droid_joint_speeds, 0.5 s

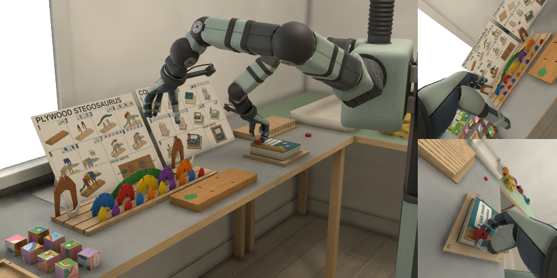R joints 99 1 15 63 67 -45 86, 490 -307 71, -2 0 -100, -62 -79 1, 19, tips 13 23 105, 20 55 105, 6 54 105, -9 36 47. L joints 148 61 37 92 50 -22 -79, 531 373 325, 0 0 -100, -91 41 1, 81, tips 13 10 103, 18 -89 104, 3 -89 105, -11 -90 102. Torso joints 748. Base. Camera -110 1612 694, 37 -88 -30, -92 -39 0

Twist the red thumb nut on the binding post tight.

[-0.27, -0.11, -0.44, -0.60, -0.02, -0.90, 0.30, 0.96, 0.000, 0.000, 0.000, 0.000, 0.000, 0.000, 0.000, 0.000, 0.000, 0.000, 0.000, 0.000, 0.00, 0.00, 0.00, 0.00, 0.00, 0.00, 0.00, 0.00, 0.000, 0.000, 0.000, 0.000, 0.000, 0.000, 0.000, 0.000, 0.000, 0.000, 0.000, 0.000, 0.000, 0.000, 0.000, 0.000]
